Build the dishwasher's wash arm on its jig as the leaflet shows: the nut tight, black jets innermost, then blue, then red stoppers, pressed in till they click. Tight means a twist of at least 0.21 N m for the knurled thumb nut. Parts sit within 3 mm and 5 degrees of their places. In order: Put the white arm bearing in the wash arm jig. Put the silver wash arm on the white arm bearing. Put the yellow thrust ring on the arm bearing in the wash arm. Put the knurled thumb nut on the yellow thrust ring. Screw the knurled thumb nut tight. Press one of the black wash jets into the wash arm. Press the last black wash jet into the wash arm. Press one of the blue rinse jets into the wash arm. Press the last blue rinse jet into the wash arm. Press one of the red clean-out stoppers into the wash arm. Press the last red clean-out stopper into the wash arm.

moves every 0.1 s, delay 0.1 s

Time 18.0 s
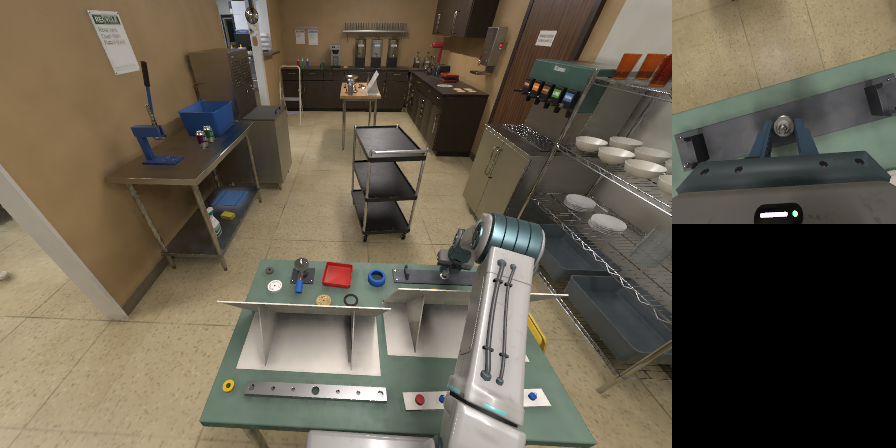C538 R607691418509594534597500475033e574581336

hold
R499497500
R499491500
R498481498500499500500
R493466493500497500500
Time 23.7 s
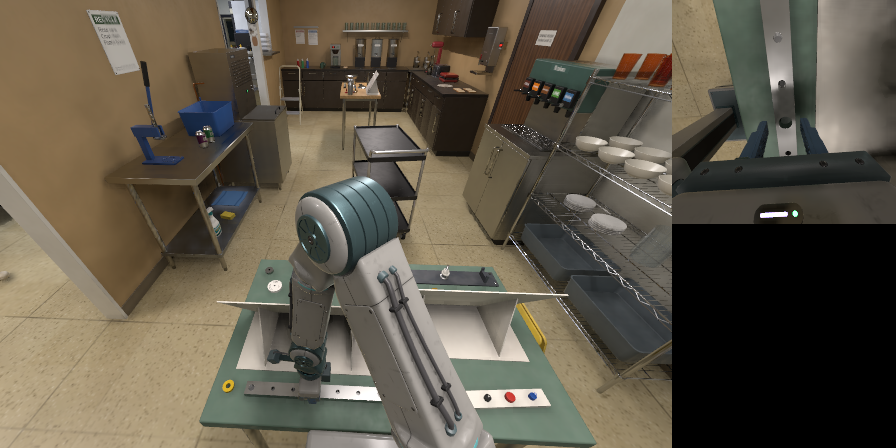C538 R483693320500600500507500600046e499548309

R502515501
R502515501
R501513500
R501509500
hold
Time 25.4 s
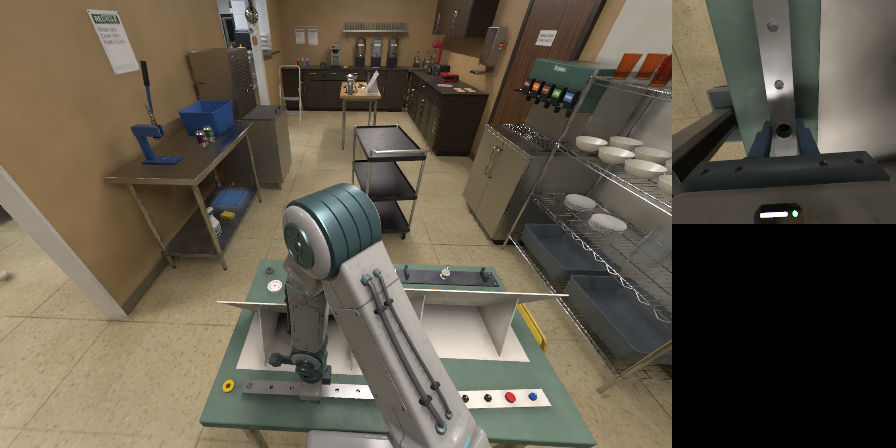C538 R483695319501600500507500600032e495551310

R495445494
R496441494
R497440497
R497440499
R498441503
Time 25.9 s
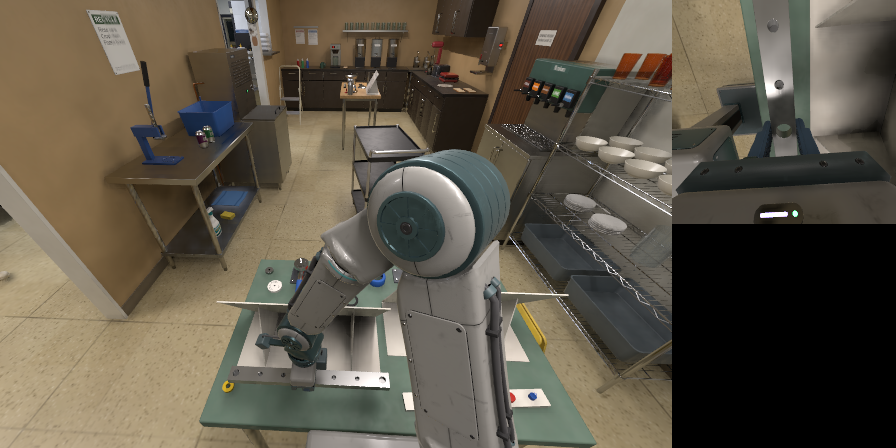C538 R481667317501600501507499600032e518535296

R500441507
R503442513
R506444520
R510449528
R515455535
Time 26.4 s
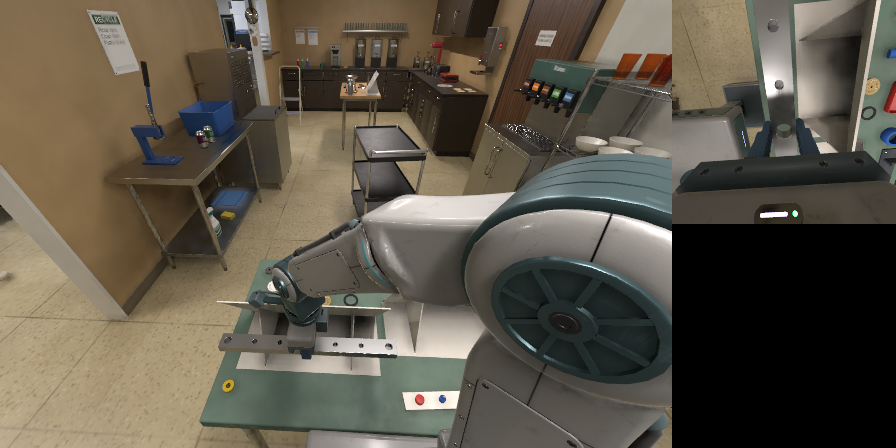C538 R483639323500600500507500600032e528526272

R521464541500500500500
R525473546
R529483548
R532491549
R535498548
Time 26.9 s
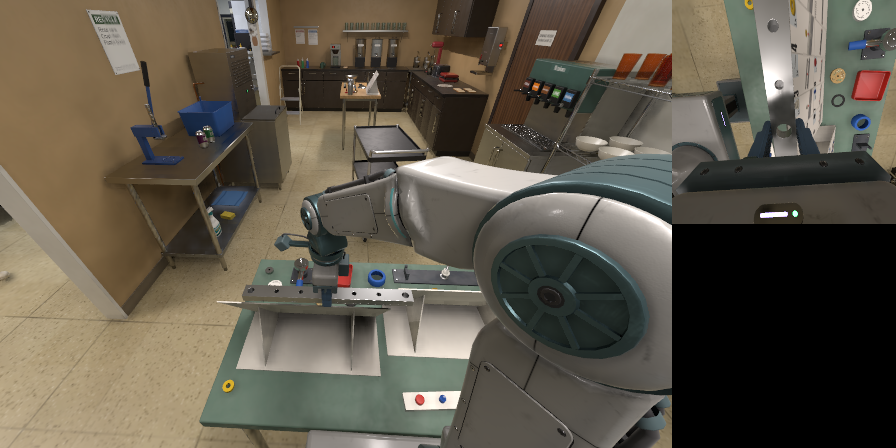C538 R495624344500600499507501600032e531526272

R537502547
R539506544
R542510541
R544513536
R546515534501500500500
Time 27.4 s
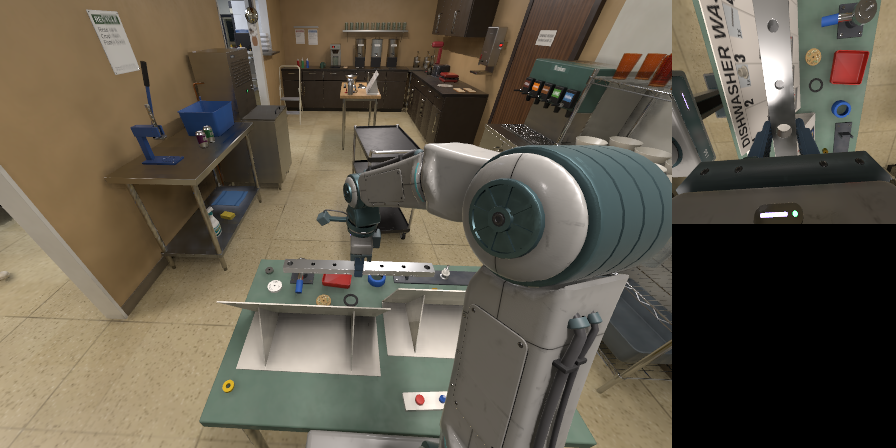C538 R515627365500600499507501600032e536530288

R548516531
R549518528
R550520525
R550521523
R550522521
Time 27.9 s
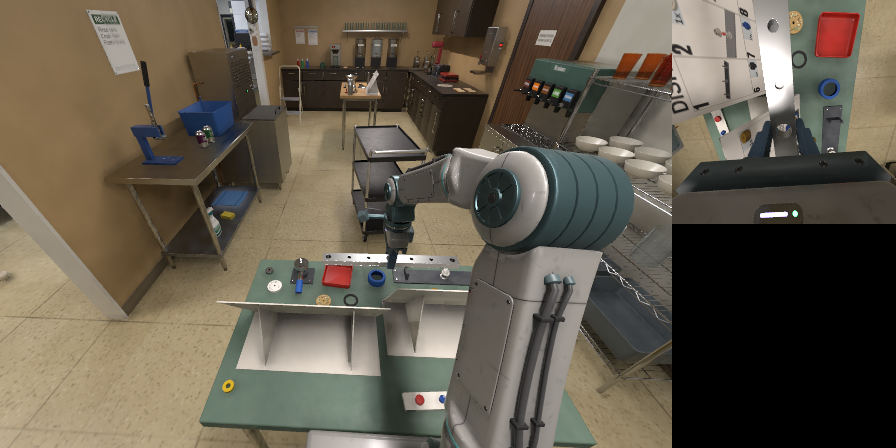C538 R540637379500600500506500600032e545536301

R550523520
R550523520
R551524520
R550524520
R549524521501501500500
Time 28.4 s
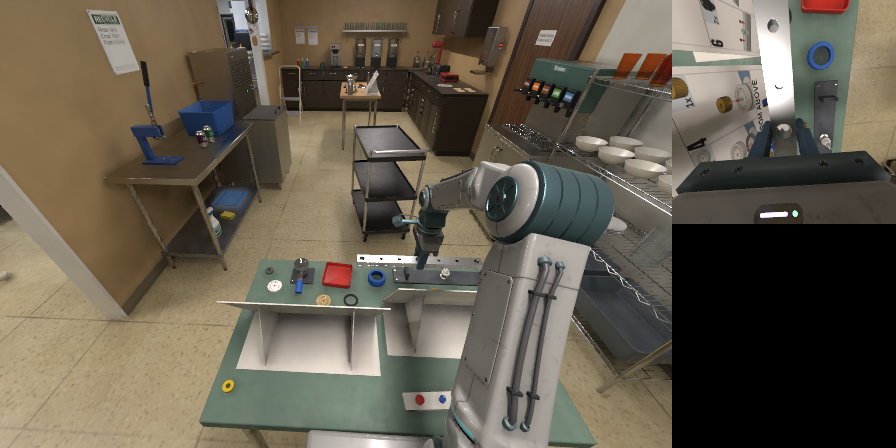C538 R566649389500600499506501600032e557545312

R548524522
R548525523
R546527525
R544529525
R538532524
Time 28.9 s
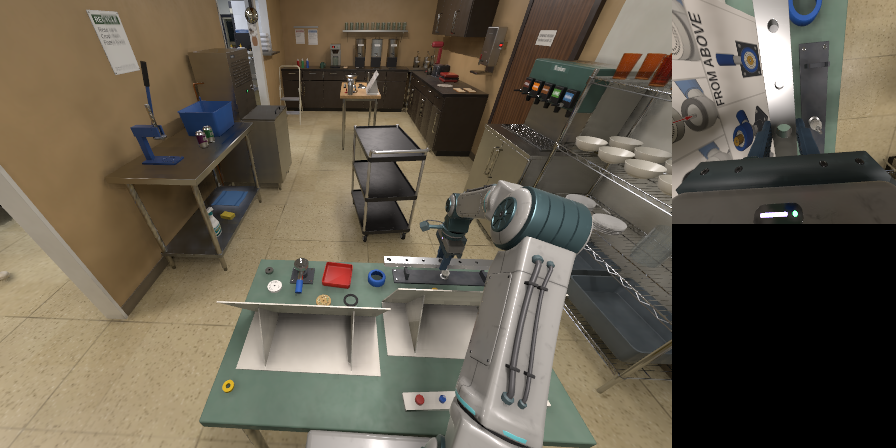C538 R590663400500600500507500600032e570561323

R531533521
R519528514
R509520508
R502511503
R500507501
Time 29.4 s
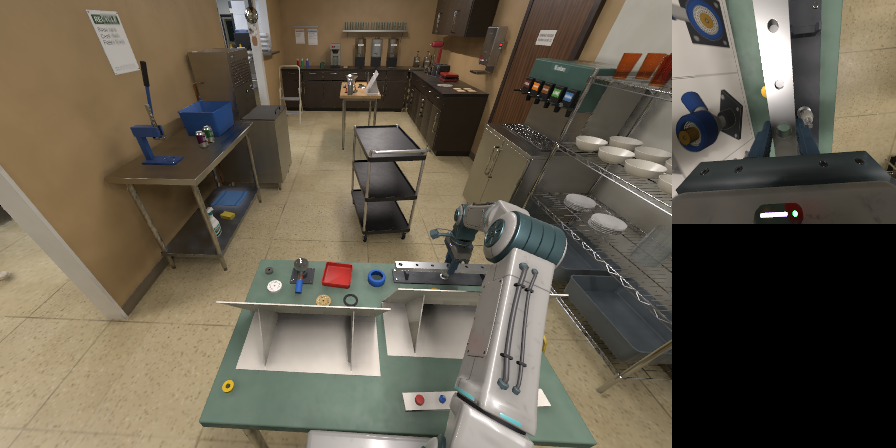C538 R601677407500600500507500600032e578578332

R500504500
hold
hold
R499499500
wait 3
R504500507
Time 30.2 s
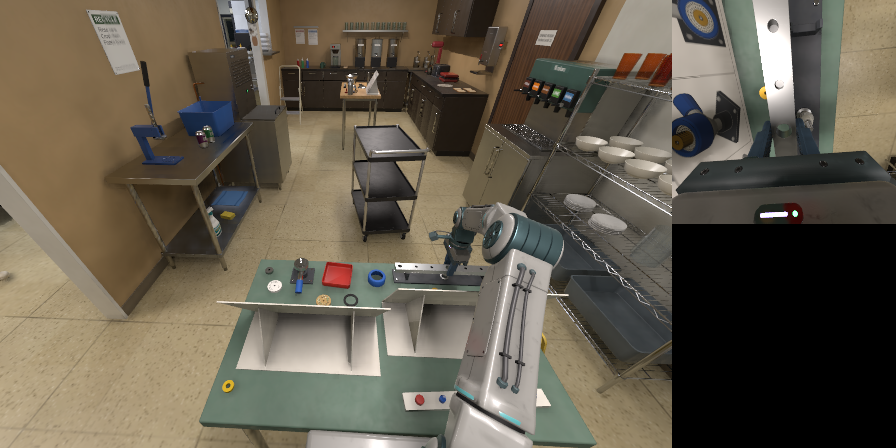C538 R601679407500600500507500600032e578579333

R508501515
R512502523
R513502526
R510505519
R505509510
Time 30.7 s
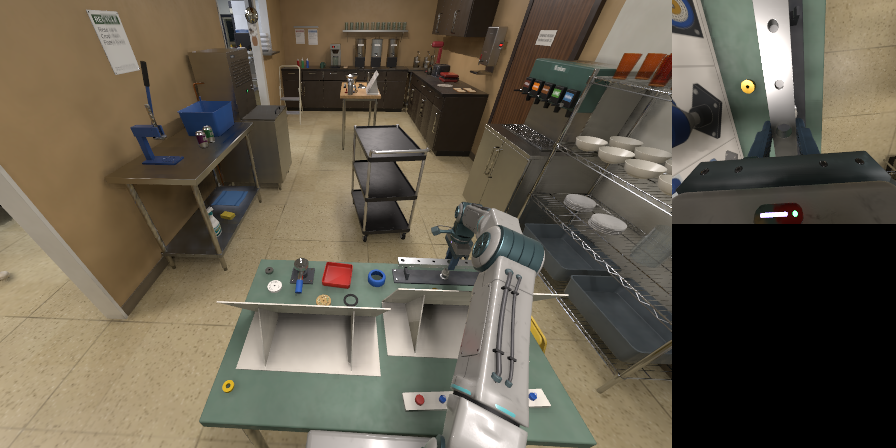C538 R606680416500600500507500600032e578590337

R502514502
R501517500
R500521499
R500520500
R500516500
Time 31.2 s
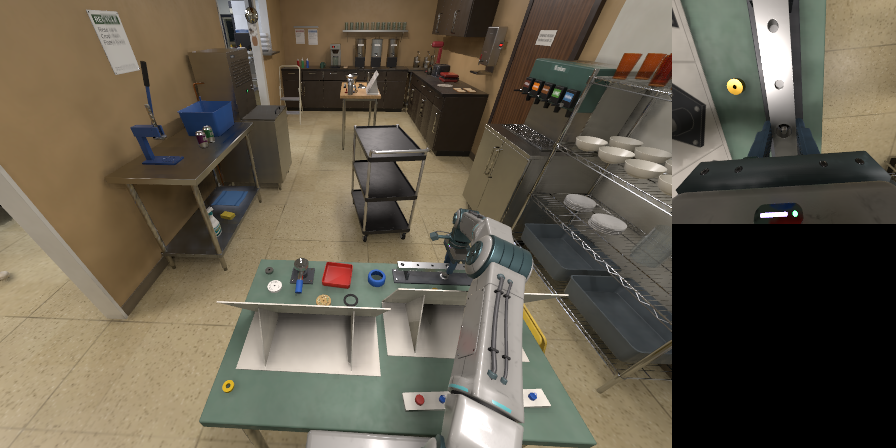C538 R607688417500600500507500600032e579598340

R500512500
R500505500
hold
hold
hold
R500502500500500500514
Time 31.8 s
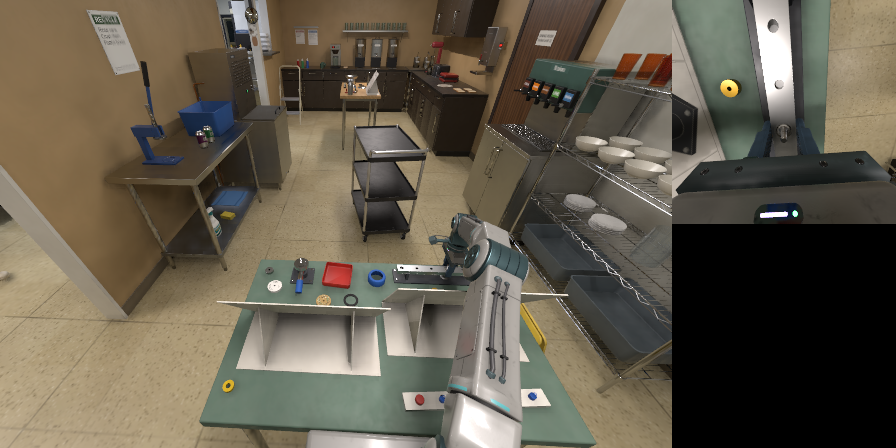C538 R607692418500600500507500600032e579601341

R500501500500500500512
hold
hold
R500499499
R499492499
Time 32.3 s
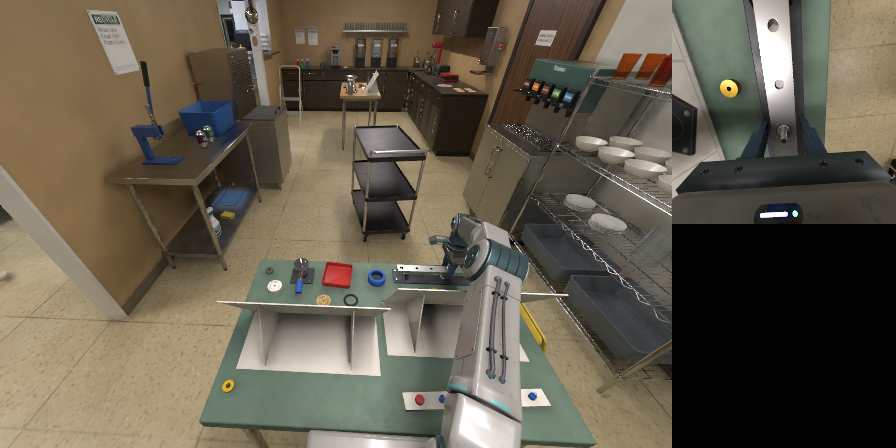C538 R607692418500600500507500600044e579601341

R496482498
R487468493501501501500
R477461487
R467459481501502502500
R459465476501503503500
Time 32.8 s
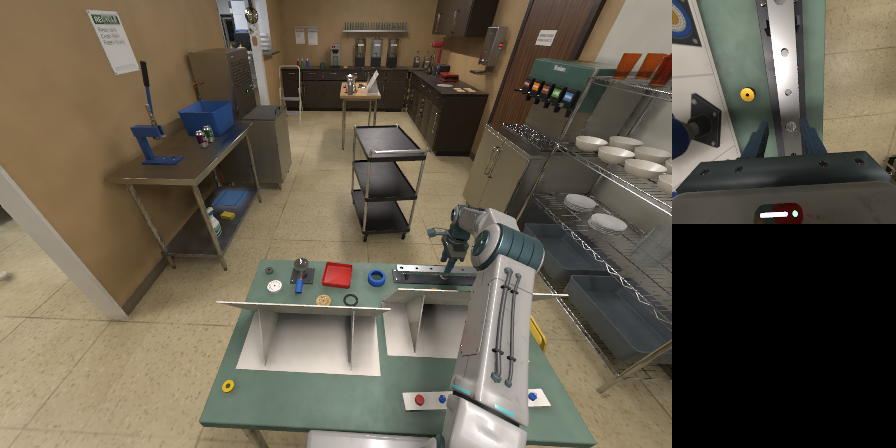C538 R601679414500600501508499600044e577589337

R454471474501504503500
R452475472501504503500
R450477472500504503500
R451478472500504504500
R450477473501504504500
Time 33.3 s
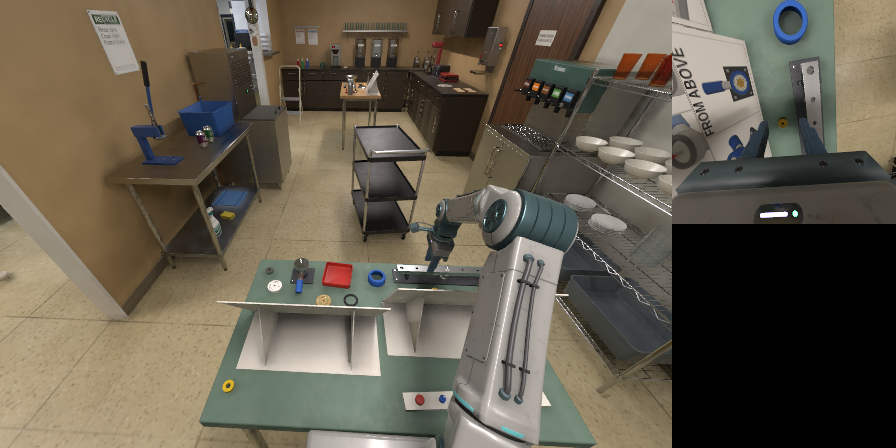C538 R577666401495600504515497599044e569563326

R451477473501504504500
R451475474501505504500
R452475474501505504500
R452474474501505504500
R452473474501504504500
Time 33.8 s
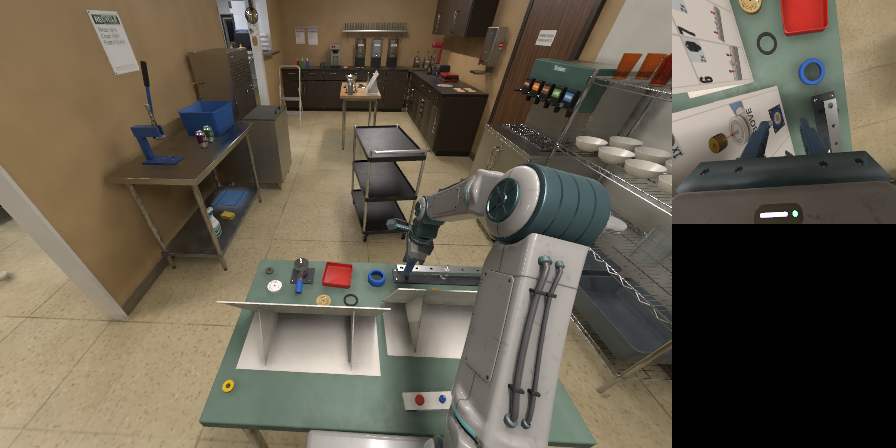C538 R553654389489599508523495597044e559547314

R452473475501504504500
R452474475500504504500
R452474475500504505500
R452475474500504505500
R452476473501504504500
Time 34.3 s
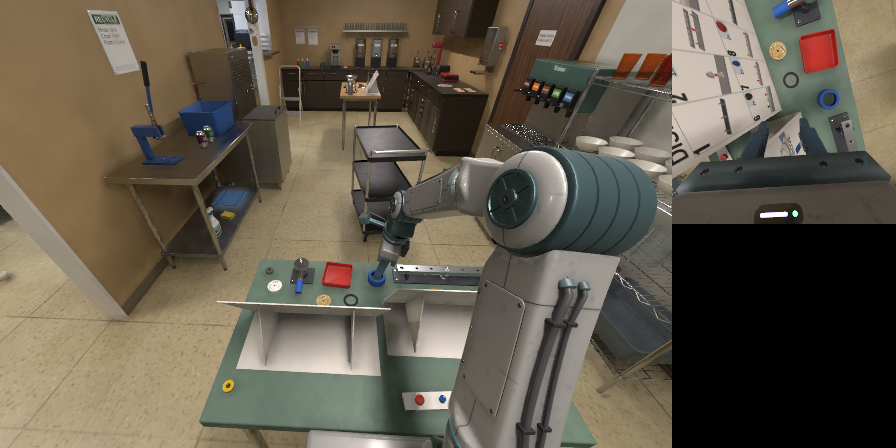C538 R528640377483598511531495595044e548535299

R452478472501505504500
R451479471501504504500
R452481470500504504500
R451483469500504504500
R451485468500504504500
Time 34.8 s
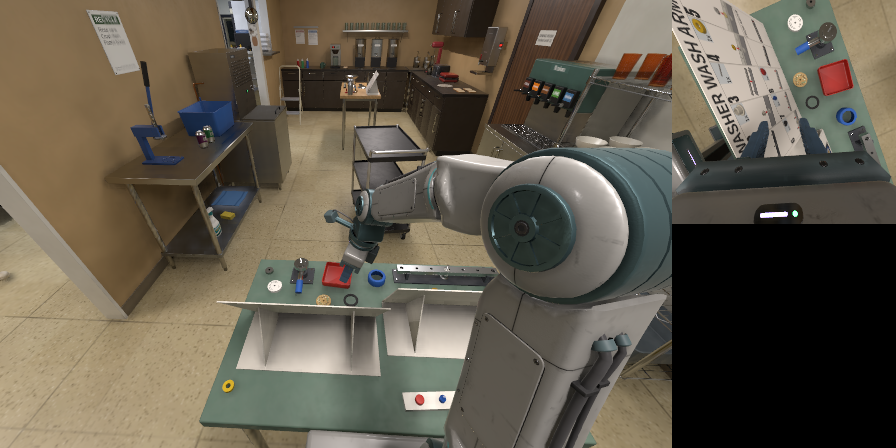C538 R503630363477596514539496592044e538529283

R452488467500503503500
R452491466500503503500
R451494466500503503500
R451497466500503503500
R451501466500502503500
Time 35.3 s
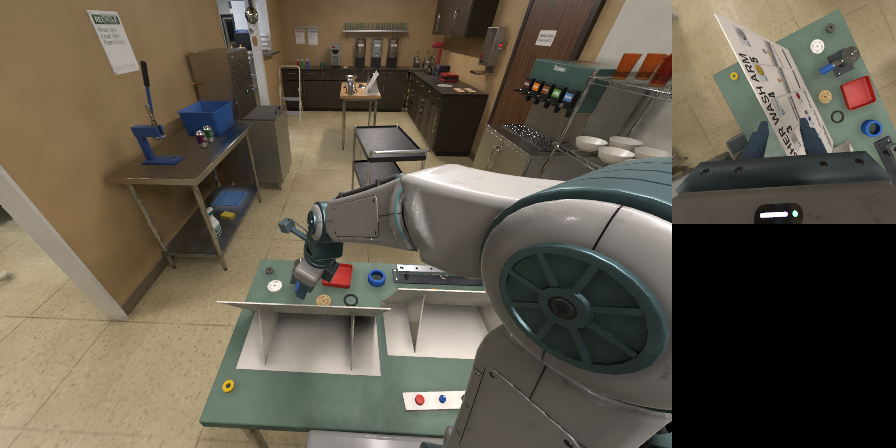C538 R478625347473595517545497589044e531526271

R452506466500502503500
R453513467500502503500
R453518469500502503500
R455525472500502503500
R457531475500502502500
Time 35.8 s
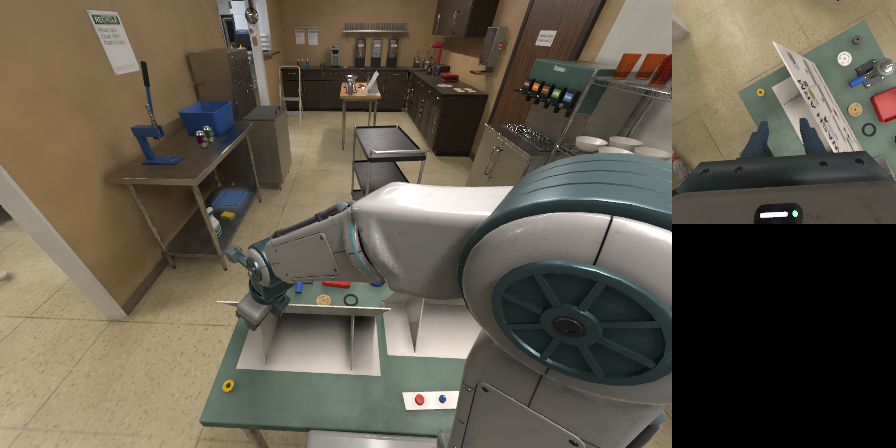C538 R454630331470594518548498588044e528527272

R460538479500502502500
R463543483500502502500
R468548487
R472551491500501501500
R476554496500501501500
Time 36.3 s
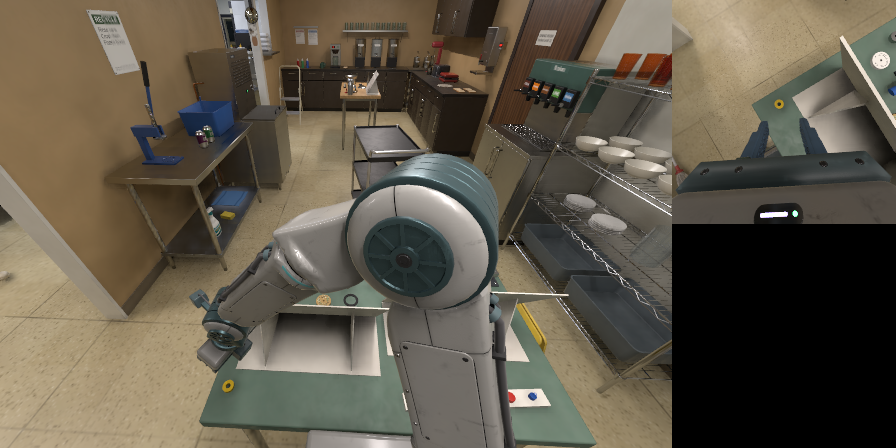C538 R435651323468593519550499586044e513533288

R479555500500501501500
R482556503500501501500
R485556506500501501500
R488554508
R491549509
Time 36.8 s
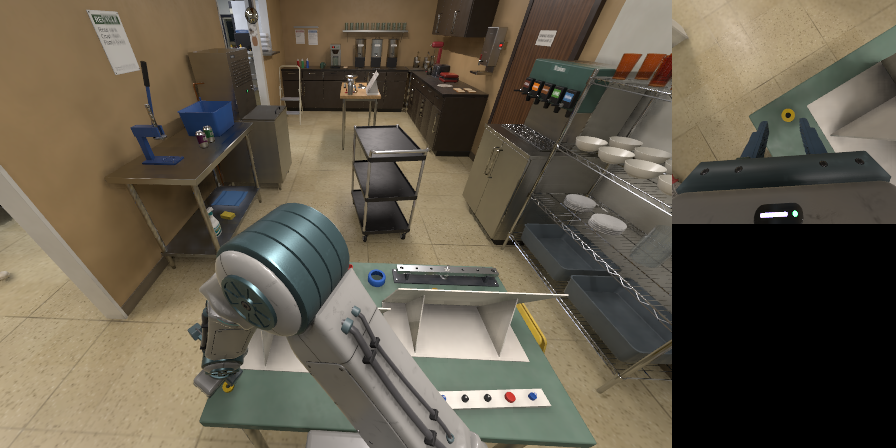C538 R425680323467593519551500586044e484547291

R494537508
R497525506
R499513504
R500508502
R500504501
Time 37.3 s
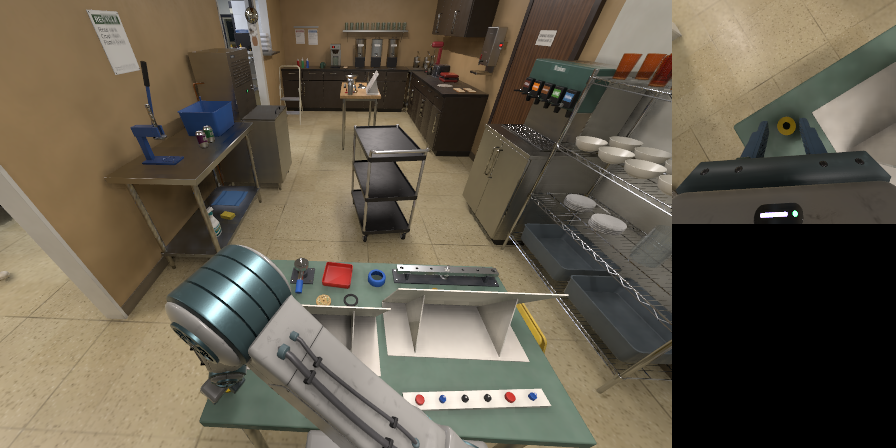C538 R422694326467592520551500586044e469559290

R500503501
hold
hold
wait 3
R501505500
R502509500
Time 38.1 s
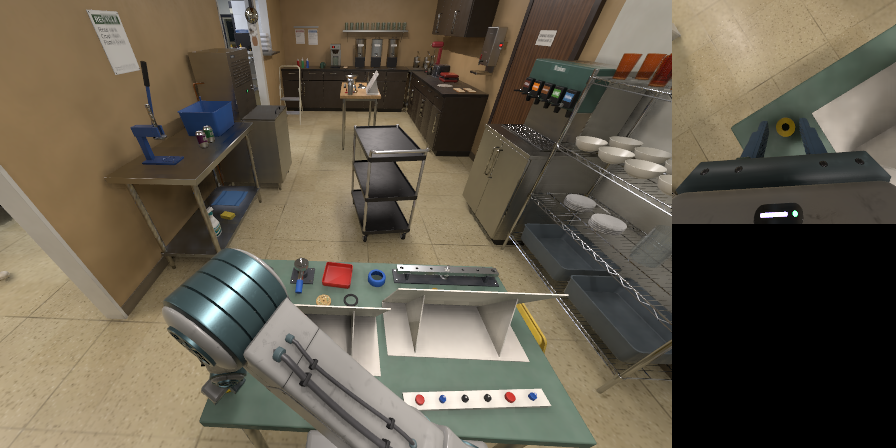C538 R422695326467592520551500586044e468560290

R502510500
R501508501
hold
hold
hold
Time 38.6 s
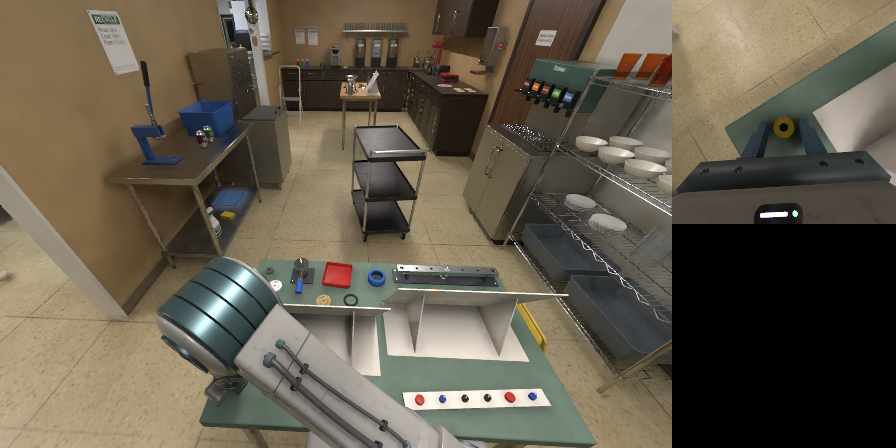C538 R423699326467592520551500586044e465563290

R500500499500500500460
R500500499500500500460
R500500500500500500460
R501500500
hold
hold
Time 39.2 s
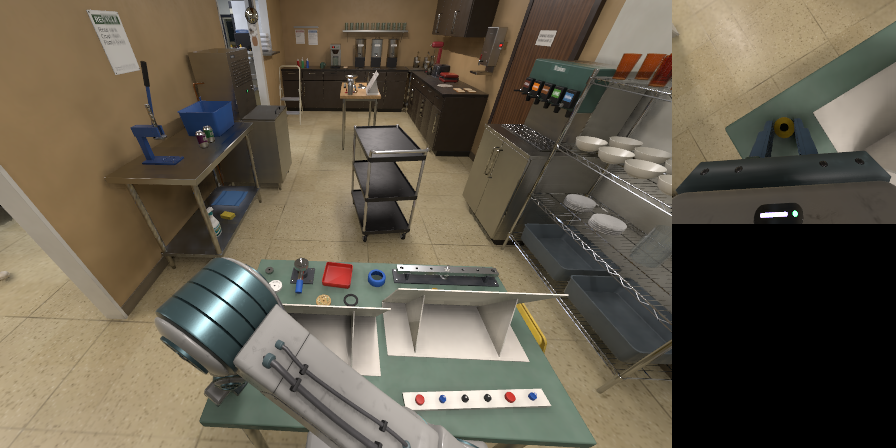C538 R423699326467592520551500586029e465563290

hold
R501491499
R502480498
R505465496
R508455494
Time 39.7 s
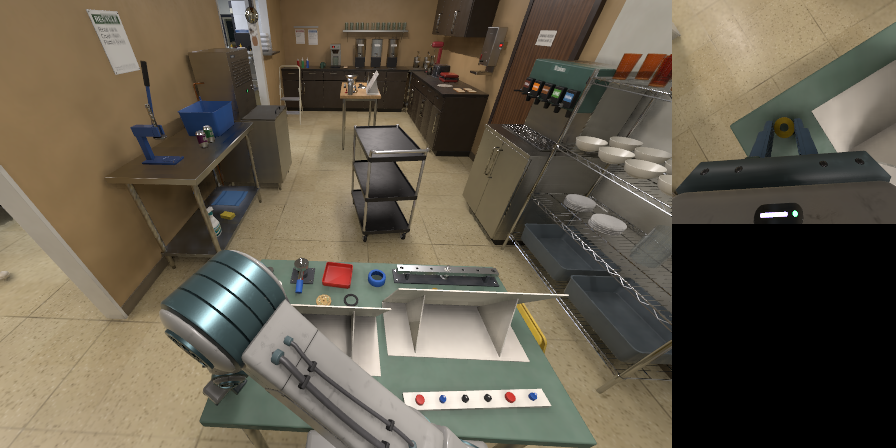C538 R423694326467592520551500586029e468560290

R510447493500501500500
R511443494
R513442496499502499500
R516443499499502499500
R519444501499503499500
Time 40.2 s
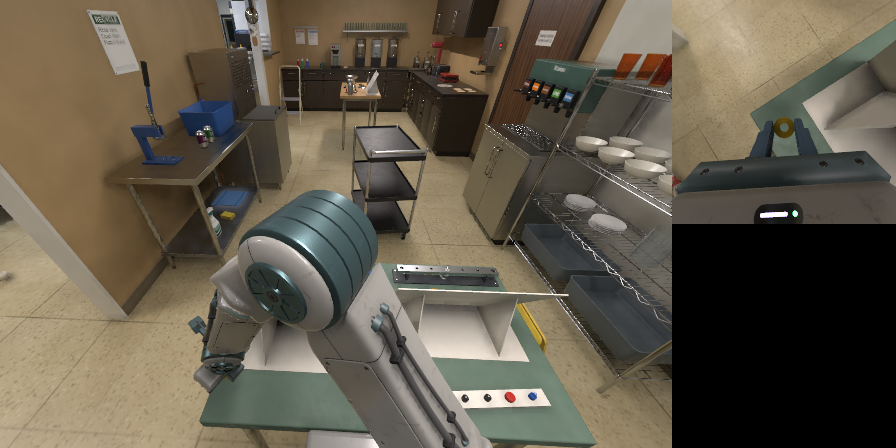C538 R429667323468592520554500584029e490542289

R521445503499503500500
R524447506499504500500
R527450511499505499500
R532454516499507498500
R535458521498508499500
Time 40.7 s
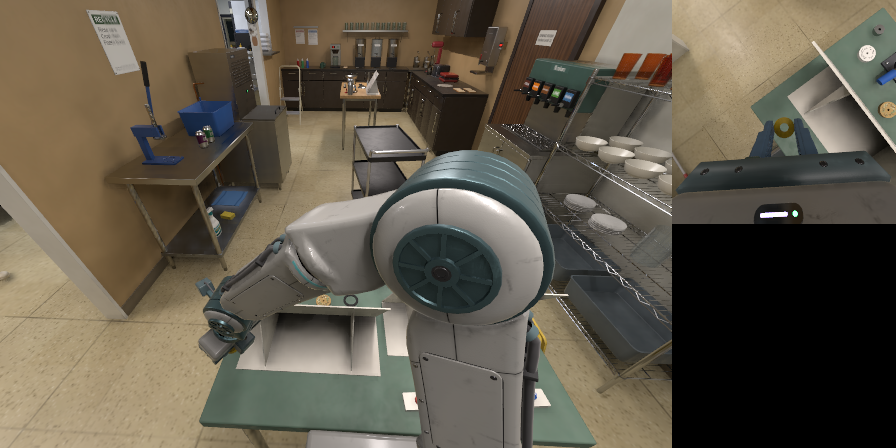C538 R441640325470593522559500581029e516530283

R540466526498509499500
R543473530498510499500
R545482533499511498500
R547489536499512498500
R548496537499512498500
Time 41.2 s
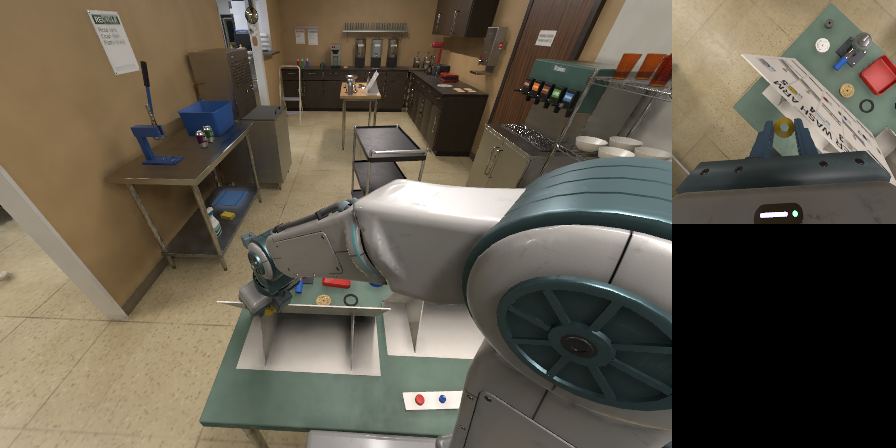C538 R462626339476594524572501569029e527526270

R549501537499512499500
R549505535500512499500
R549508534500513499500
R549510533500512499500
R550511533500512499500
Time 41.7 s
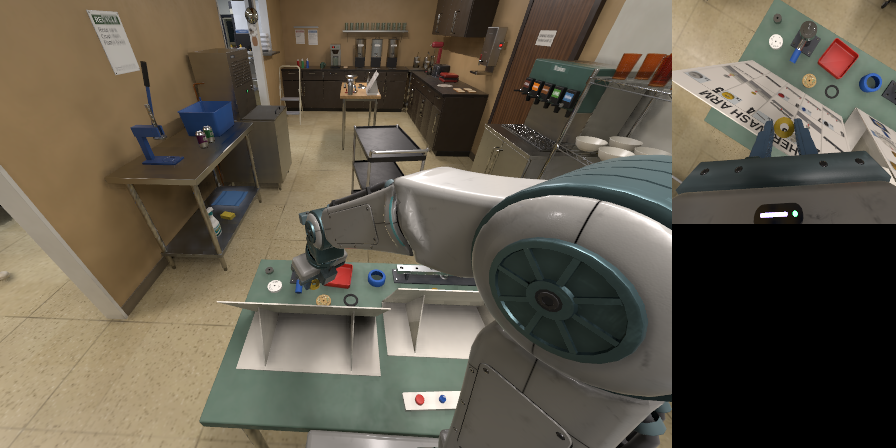C538 R487628356483595527585501552029e530526272

R551512531500512499500
R551514529500512499500
R550515528500512499500
R551516528501511499500
R552516527501511499500
